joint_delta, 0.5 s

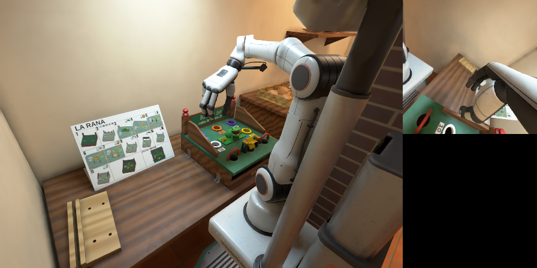R joints 26 -9 103 -9 127 -158, 400 -30 340, 1 3 -100, 1 100 3, 60, tips 21 26 176, 33 107 178, 9 107 177, -14 57 94, -31 56 84. Torso joints 386. Base. Camera -142 527 705, 64 -56 -52, -63 -77 5

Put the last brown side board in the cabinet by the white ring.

R500500494486521495499t500500500i500500500m500500500r500500500l501499501 B500500500
